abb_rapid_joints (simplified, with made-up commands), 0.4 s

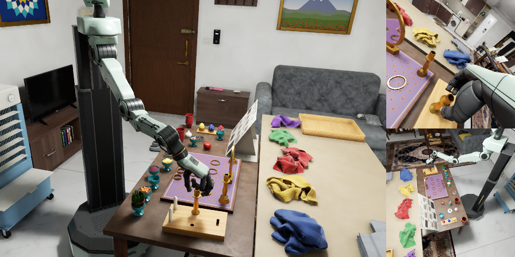R joints -4 55 41 25 -68 -45, 848 152 925, 0 0 -100, 71 71 0, 42, tips 19 25 149, 31 87 150, 8 87 150, -14 48 80. Torso joints 645. Base. Camera 1737 -414 1642, -79 47 -39, 50 87 5
MoveAbsJ [-4.2,54.6,41.5,25.2,-68.4,-44.6], v10, fine, tool0;
g_MoveTo 42.3;
Set_thumb [19.0,25.3,148.7];
Set_index [30.8,86.6,150.0];
Set_middle [7.7,86.8,149.7];
Set_ring [-13.6,48.4,79.7];
Set_torso [645.0];
Set_base [0.0,0.0,0.0];

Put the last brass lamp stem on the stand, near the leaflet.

MoveAbsJ [-4.2,54.4,41.3,25.3,-67.8,-44.9], v10, fine, tool0;
g_MoveTo 38.3;
Set_thumb [19.0,28.8,148.7];
Set_index [30.8,83.0,150.0];
Set_middle [7.7,83.8,149.7];
Set_ring [-13.6,48.4,79.8];
Set_base [-0.2,0.0,0.0];
